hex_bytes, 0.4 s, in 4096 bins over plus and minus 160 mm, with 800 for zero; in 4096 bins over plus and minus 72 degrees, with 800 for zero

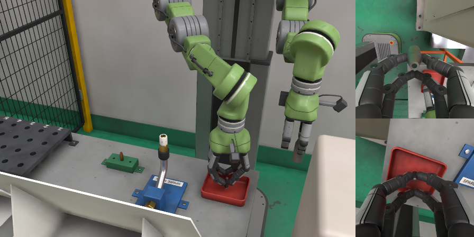R 116 583 645, 0 100 1, -100 0 -2, 4, tips 19 -9 146, 18 10 146, -18 4 146, -18 -6 145. L 274 500 664, 0 100 0, -32 0 -95, 19, tips 18 16 145, 18 -19 145, -18 -4 145, -18 5 145. Base. Camera 627, 0 54 84, 100 1 0

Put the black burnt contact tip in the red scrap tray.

8017F989B7FF8097FFEF980070A8628009458898009448A58006C9897800800800800800800F7E800800800800800800800800800800800800800800800
